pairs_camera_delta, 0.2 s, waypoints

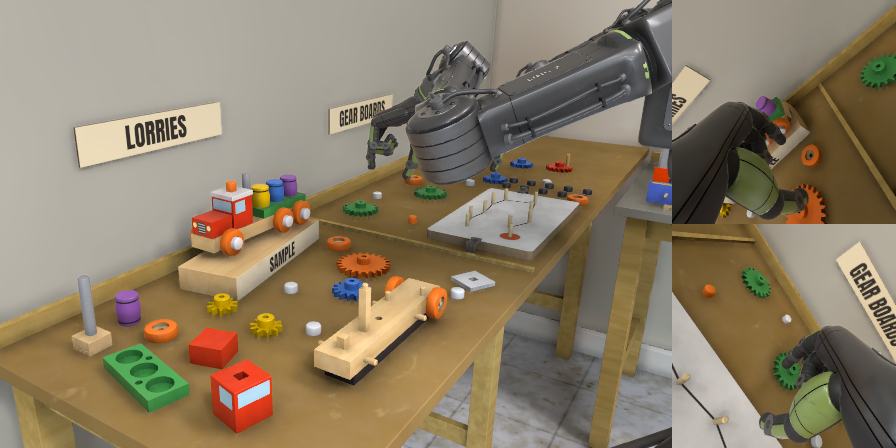R 314 -133 1395, -3 88 48, -97 -14 18, 37, tips 15 11 125, 15 82 125, 6 44 74, -10 41 66, -22 39 59. L 96 -102 1131, -15 94 31, 84 29 -45, 36, tips 15 -12 124, 15 -82 125, 6 -43 74, -10 -40 66, -21 -39 59. Base. Camera 1244, 1 -94 -34

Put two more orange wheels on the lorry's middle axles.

R: position x=+79 y=-11 z=+47 rotation rx=+12.8 ry=+8.9 rz=-2.3 grip=+1 thumb thumb_x=+0 thumb_y=-1 thumb_z=+0 index index_x=+0 index_y=+1 index_z=+0 middle middle_x=+0 middle_y=+0 middle_z=+0 ring ring_x=+0 ring_y=+0 ring_z=+0 little little_x=+0 little_y=+0 little_z=-2 | L: position x=-39 y=+26 z=+17 rotation rx=-15.5 ry=+7.9 rz=+12.1 grip=+2 thumb thumb_x=+0 thumb_y=+2 thumb_z=+0 index index_x=+0 index_y=-1 index_z=+0 middle middle_x=+0 middle_y=+0 middle_z=-1 ring ring_x=+0 ring_y=+0 ring_z=+0 little little_x=+0 little_y=+0 little_z=+0
